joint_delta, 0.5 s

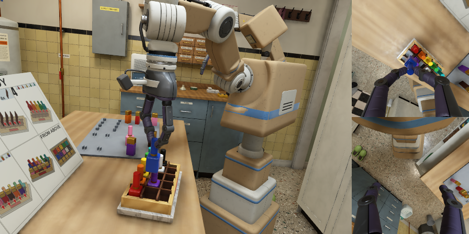R joints 162 -20 -115 72 -50 77 107, 279 51 1140, 0 0 -100, 0 100 0, 126, tips 0 -74 146, 0 74 147. L joints 22 132 -92 53 -57 69 -156, -85 754 1038, 0 0 -100, 99 -16 1, 10, tips 0 14 145, 0 -13 146. Torso joints 436. Base. Camera -418 1071 1223, 64 -72 -27, -73 -68 10

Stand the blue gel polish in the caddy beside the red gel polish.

R500500499500500500500500 L578485500540502402523490t500488495i500519491 B500500500
